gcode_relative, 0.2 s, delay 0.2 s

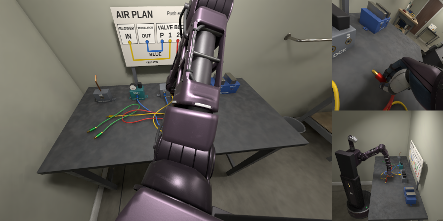R 121 -542 66, 14 -7 -99, -92 -38 -11, 9, tips 14 26 104, 20 49 105, 6 45 105, -9 35 47, -18 35 43. Base. Head -71 48. Camera 75 -78 532, 22 -63 -74, -95 -32 0

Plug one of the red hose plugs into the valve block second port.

G91 G1 X8.3 Y-18.1 Z-4.9 A0.0 B0.0 C0.0 S0.0
